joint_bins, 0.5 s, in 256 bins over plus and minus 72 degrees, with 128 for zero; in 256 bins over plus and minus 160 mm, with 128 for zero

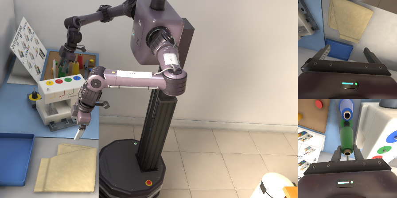R joints 35 50 -47 107 -73 -38 103, 487 -193 215, 32 12 -94, -35 94 0, 37. L joints 118 80 -125 103 -67 3 113, 479 408 320, 24 -10 -97, 1 99 -10, 110. Torso joints 871. Base. Camera 627 1388 1282, -33 -72 -61, -94 28 18

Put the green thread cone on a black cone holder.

124 127 126 125 136 126 121 63 128 128 128 128 128 128 128 255 128 128 128 128
